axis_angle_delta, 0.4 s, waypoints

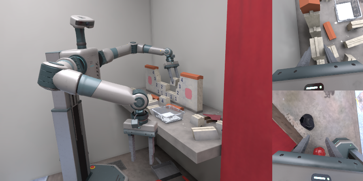R 541 -608 100, 0 -1 -100, -98 18 0, 67. L 670 452 202, 23 -34 -91, -83 -56 0, 49. Base. Camera 687 -1363 592, -19 95 -25, 98 18 -6

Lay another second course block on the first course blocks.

right position: 0.0 0.0 0.0
left position: -0.1 0.0 -6.1; rotation: -0.47 0.63 0.61 0.7; gripper: 3.9
base: 0.0 0.0 0.0
